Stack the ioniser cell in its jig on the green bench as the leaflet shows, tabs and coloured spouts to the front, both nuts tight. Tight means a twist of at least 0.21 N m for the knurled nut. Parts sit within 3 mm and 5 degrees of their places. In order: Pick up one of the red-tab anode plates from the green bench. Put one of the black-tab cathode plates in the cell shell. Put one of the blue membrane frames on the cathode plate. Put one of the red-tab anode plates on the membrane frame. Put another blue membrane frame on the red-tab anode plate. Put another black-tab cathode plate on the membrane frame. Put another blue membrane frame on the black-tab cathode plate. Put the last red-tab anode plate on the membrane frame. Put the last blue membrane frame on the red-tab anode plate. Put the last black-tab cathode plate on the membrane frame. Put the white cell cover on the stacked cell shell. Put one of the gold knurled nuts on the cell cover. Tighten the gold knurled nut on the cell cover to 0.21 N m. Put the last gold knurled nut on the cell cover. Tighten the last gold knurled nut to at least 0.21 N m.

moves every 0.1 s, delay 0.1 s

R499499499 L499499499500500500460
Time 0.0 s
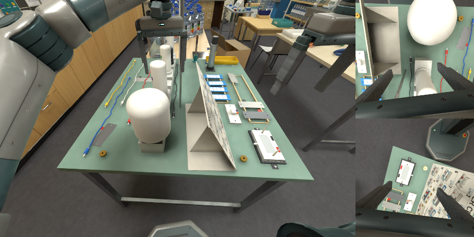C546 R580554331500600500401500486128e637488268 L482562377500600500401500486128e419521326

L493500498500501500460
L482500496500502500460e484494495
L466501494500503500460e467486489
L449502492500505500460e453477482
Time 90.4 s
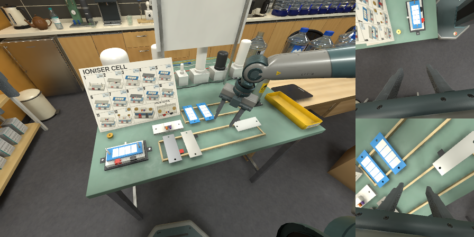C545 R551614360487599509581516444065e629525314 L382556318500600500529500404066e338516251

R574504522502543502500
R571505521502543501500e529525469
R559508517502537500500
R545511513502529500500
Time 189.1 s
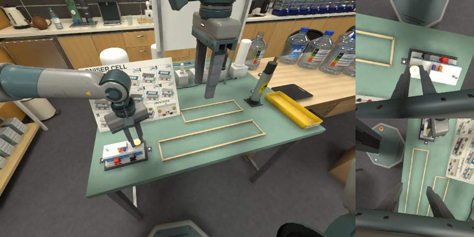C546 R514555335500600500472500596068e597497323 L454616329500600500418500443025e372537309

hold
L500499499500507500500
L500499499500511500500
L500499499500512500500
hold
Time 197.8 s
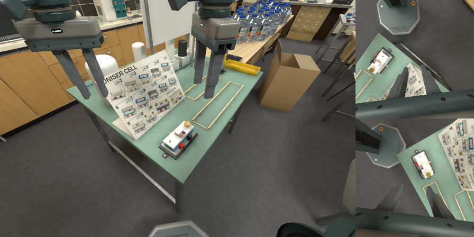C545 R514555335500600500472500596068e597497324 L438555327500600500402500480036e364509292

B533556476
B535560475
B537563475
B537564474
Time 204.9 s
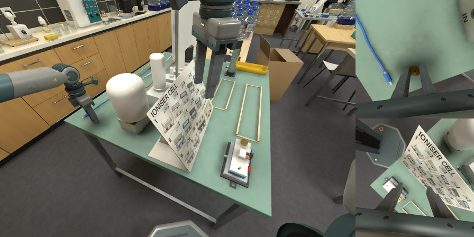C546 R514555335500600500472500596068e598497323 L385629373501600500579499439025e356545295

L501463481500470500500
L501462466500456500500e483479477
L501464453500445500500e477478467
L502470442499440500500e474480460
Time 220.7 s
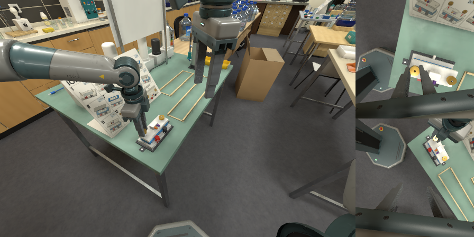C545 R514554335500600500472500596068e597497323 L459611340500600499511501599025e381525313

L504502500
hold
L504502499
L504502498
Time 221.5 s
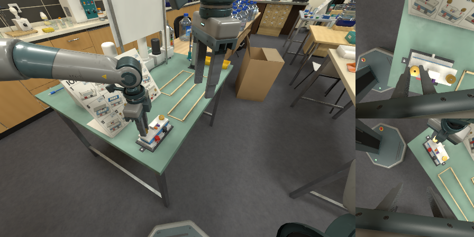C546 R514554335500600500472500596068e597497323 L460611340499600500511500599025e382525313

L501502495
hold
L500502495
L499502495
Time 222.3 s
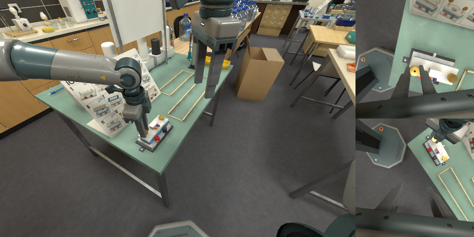C546 R514554335500600500472500596068e597497323 L460611339500600500511500599025e382525313

L497502498
L496503498
hold
L496502499
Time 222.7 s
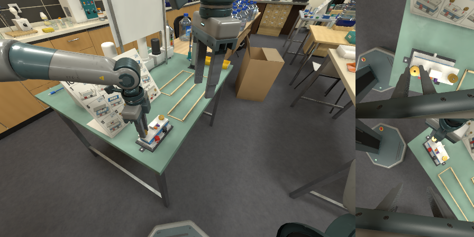C546 R514554335500600500472500596068e597497323 L460611338500600500511500599025e381525313

L495502500
hold
L496503501
L497503502
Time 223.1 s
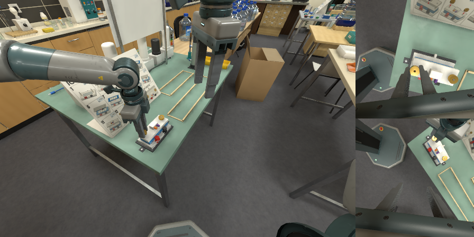C546 R514554335500600500472500596068e597497323 L459611339500600500511500599025e380525312

L498502502
L498502503
L499502503
L500502503
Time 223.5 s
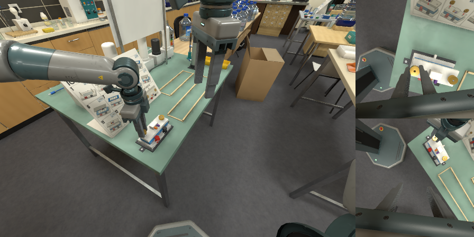C545 R514554335500600500472500596068e597497323 L459611339500600499511501599025e380525312

L502502502
L503502501
L503502500
L503502499
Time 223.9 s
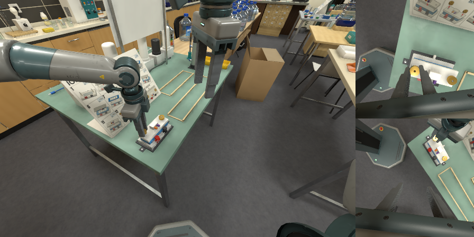C545 R514554335500600500472500596068e597497323 L459611340500600499511501599025e381525313

L503502499500502500500
L503502498
L503502498500500500500
L502502497500497499500
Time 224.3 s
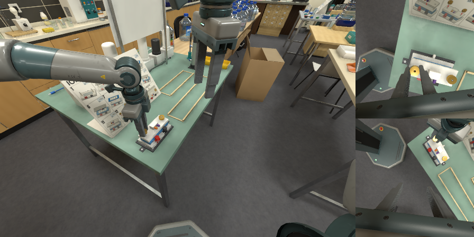C546 R514554335500600500472500596068e597497323 L459611340499600500512501599025e382525313

hold
L501502497500499499500
L500502497500503500500
hold
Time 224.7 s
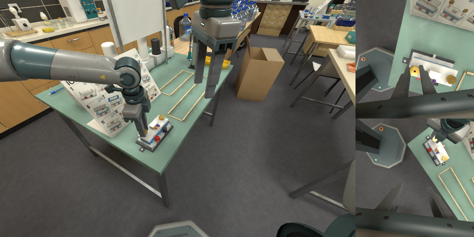C546 R514554335500600500472500596068e597497323 L460611339500600500510500600025e381525313

L500501498500502500500
L499500499500499500500
L500500499
L500501499
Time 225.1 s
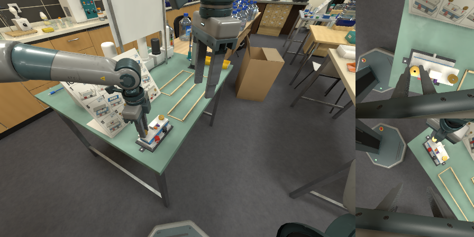C546 R514554335500600500472500596068e597497323 L460612339500600500512500599025e381525313

L500503499
L500504499
L500504499
L500504499
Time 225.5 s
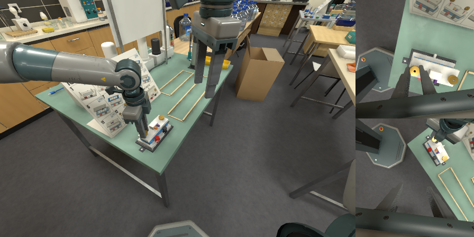C546 R514554335500600500472500596068e597497323 L460613339500600500511500599025e381526313

L500503499
L500504499
L499504499500500500500
L500504499
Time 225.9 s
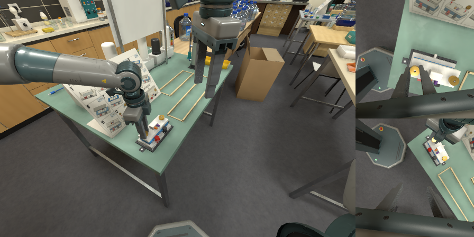C546 R514554335500600500472500596068e597497323 L460614339500600500511500599026e381527313

L500505499
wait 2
L499504499
L499503499
hold
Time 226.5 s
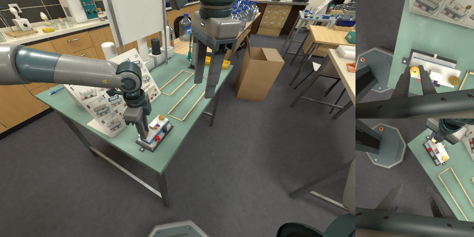C545 R514555335500600500472500596068e597497323 L460614339500600500511500599025e381527314

L499502499
L500499499
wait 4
L500500499500509500500
L500500499500524500500
L500501499500539500500
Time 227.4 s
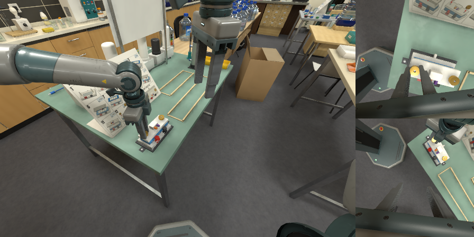C546 R514554335500600500472500596068e597497323 L460614339500600500514500599025e381527313

L500501499500548500500
L500501499500552500500
L500501499500554500500
L500501499500555500500
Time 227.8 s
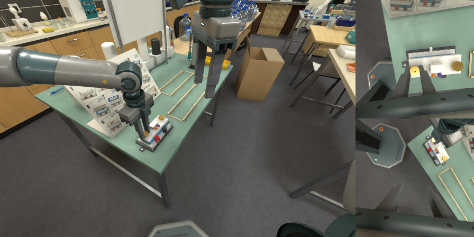C546 R514554335500600500472500596068e597497323 L460614339500600500558500581025e381530314

L500501499500555500500
L500500499500555500500
L500500499500555500500
L500501499500555500500
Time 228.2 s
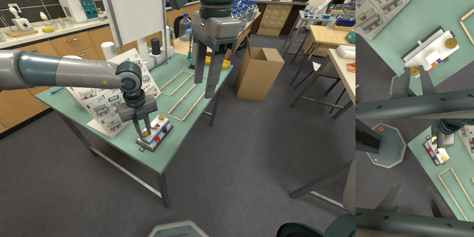C546 R514554335500600500472500596068e597497323 L460614339500600500590500543025e380532314

L500501499500555500500
L500501499500555500500
L500500499500555500500
L500501499500555500500
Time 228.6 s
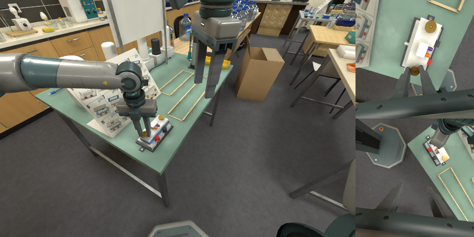C546 R514554335500600500472500596068e597497323 L460615339500600500598500480025e380535314

L499501499500555500500
L499500499500555500500
L499501499500555500500
L499501499500555500500
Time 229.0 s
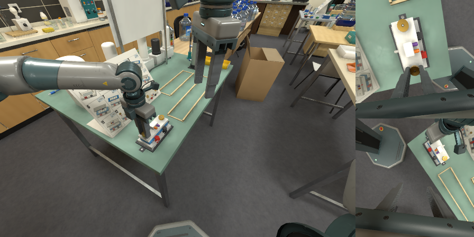C546 R514554335500600500472500596068e597497323 L460615339500600500577500436025e380536314

L499500499500555500500
L499500499500555500500
L499501499500555500500
L499501499500555500500
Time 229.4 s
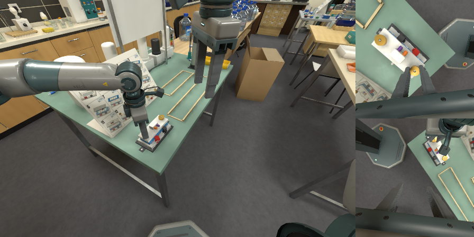C546 R514554335500600500472500596068e597497323 L460615339500600500523500403025e379539314

L499501499500555500500
L499500499500555500500
L499500499500555500500
L499501500500555500500
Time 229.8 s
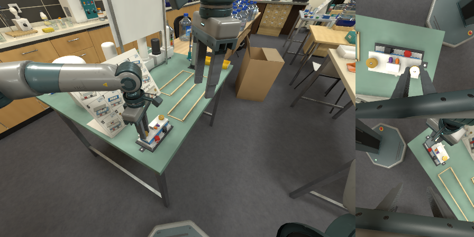C546 R514554335500600500472500596068e597497323 L460615339500600500466500406025e379541315

L499501500500555500500
L499500500500555500500
L499500500500555500500
L499500500500555500500
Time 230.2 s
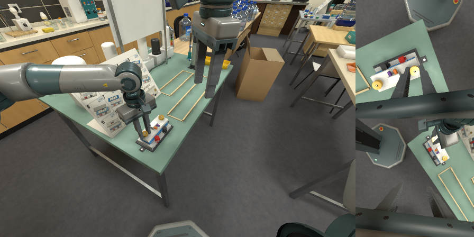C546 R514554335500600500472500596068e597497323 L460615339500600500420500440025e379542315

L499501500500555500500
L500500500500555500500
L500500500500554500500
L500500500500554500500
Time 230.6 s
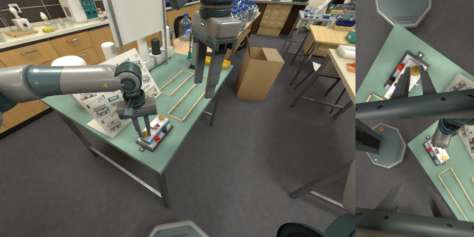C546 R514554335500600500472500596068e597497323 L460615339500600500400500493025e379544315

L500500500500555500500
L500500500500555500500
L500501500500555500500
L500500500500555500500
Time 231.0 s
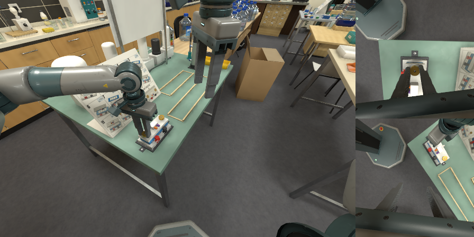C546 R514554335500600500472500596068e597497323 L460615339500600500409500541025e379545315

L500500500500555500500
L500500500500553500500
L500500499500540500500
L500500499500525500500
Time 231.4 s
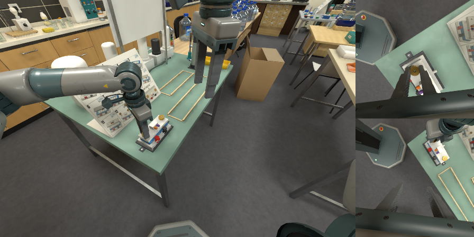C546 R514554335500600500472500596068e597497323 L460615339500600500451500587025e379547315

hold
hold
hold
hold
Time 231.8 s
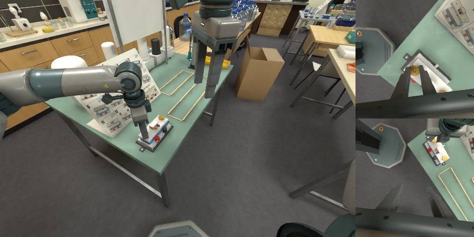C546 R514554335500600500472500596068e597497323 L460615339500600500465500594025e379547315

L500500499500500500512
hold
hold
hold
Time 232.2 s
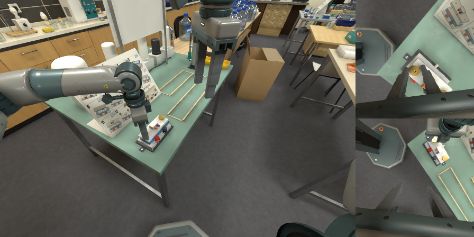C546 R514554335500600500472500596068e597497323 L460615339500600500465500594037e379547315

L500499499500497500500
L500499499500479500500
L500499499500456500500e500498500
L500500499500436500500
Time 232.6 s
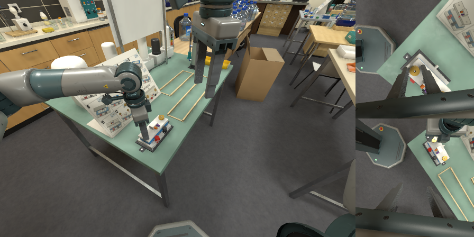C546 R514554335500600500472500596068e597497323 L460615339500600500457500590037e379547315

L500499499500425500500
L500499499500421500500
L500499500500419500500e500498500
L500499500500418500500
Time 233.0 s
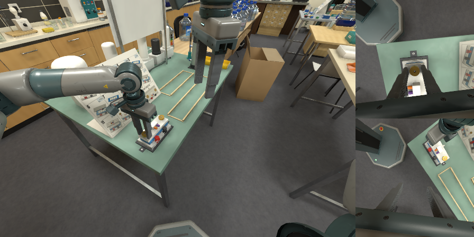C546 R514554335500600500472500596068e597497323 L460615339500600500403500526037e379546315

L500499499500418500500
L500499499500418500500e500498500
L500499499500419500500
L500499499500419500500
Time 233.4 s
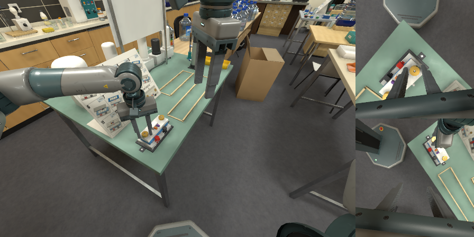C546 R514555335500600500472500596068e597497323 L460615339500600500417500444037e379545315

L500500499500419500500e501495500
L500500499500418500500
L500500499500418500500
L500499499500418500500
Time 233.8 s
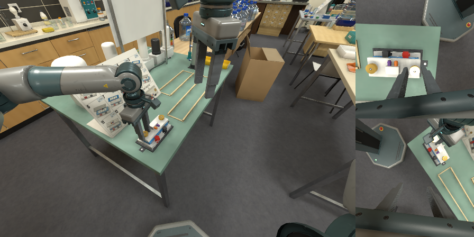C546 R514554335500600500472500596068e597497323 L460615339500600500487500401037e379543315

L500499499500419500500
L500499499500419500500
L500499499500419500500e500497500
L500499499500418500500
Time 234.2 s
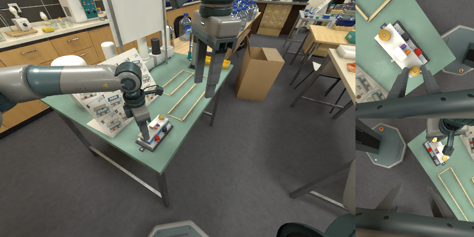C546 R514554335500600500472500596068e597497323 L460615339500600500566500425037e379543315

L500499499500418500500
L500500499500418500500e501495500
L500499499500419500500
L500499499500419500500
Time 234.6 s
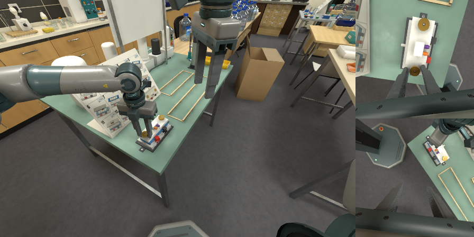C546 R514555335500600500472500596068e597497323 L460615339500600500599500490037e379543314

L500499499500419500500
L500499499500418500500
L500500499500418500500e503496501
L500499499500418500500
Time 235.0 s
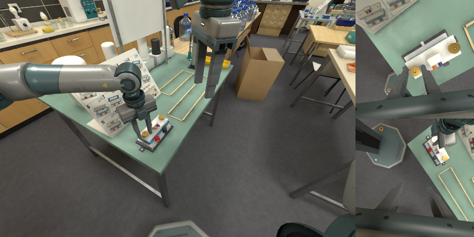C546 R514554335500600500472500596068e597497323 L460615339501600500573499568037e379541314

L500499499499421500500
L500499499499440500500
L500499499500463500500
hold
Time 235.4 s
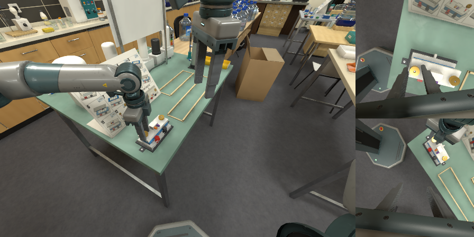C546 R514554335500600500472500596068e597497323 L460615339501600500502500600037e379540314

hold
hold
hold
hold
L500499499500500500463
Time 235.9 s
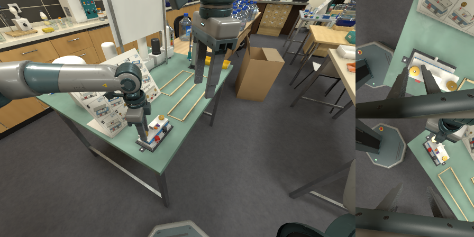C546 R514554335500600500472500596068e597497323 L460615339500600500497500600037e379540314

hold
hold
hold
L500499499500503500500
L500499499500520500500
